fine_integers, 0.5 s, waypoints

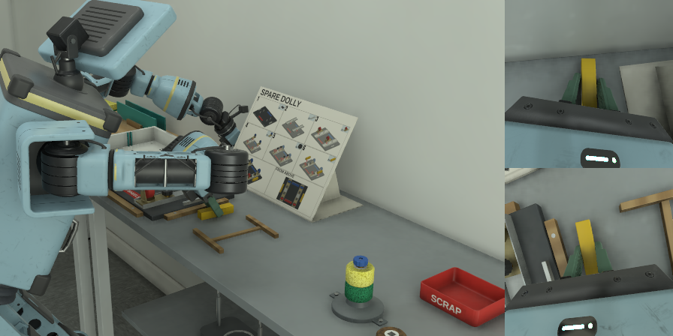R 475 10 15, 49 8 -87, 17 -99 0, 23. L 729 385 16, 63 -6 -78, -8 -100 1, 32. Base. Camera -103 -1701 809, 35 87 -35, 93 -37 0
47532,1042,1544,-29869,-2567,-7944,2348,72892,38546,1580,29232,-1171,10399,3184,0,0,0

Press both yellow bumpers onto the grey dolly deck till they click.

47609,948,2044,-29927,-2567,-7920,0,72875,38436,2175,29274,-1052,10342,0,-22,33,-1
